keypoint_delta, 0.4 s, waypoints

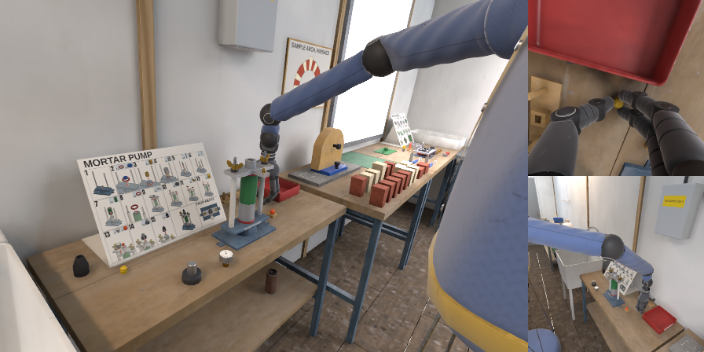R 44 505 1171, -1 100 0, 89 0 -45, 5, tips 0 -15 176, 15 13 178, -15 13 178. Base. Camera 528, 3 33 94, 100 -9 0

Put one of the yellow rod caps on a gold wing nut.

R495354457504500494498500507t500503499i500498499m500498499 B500500500
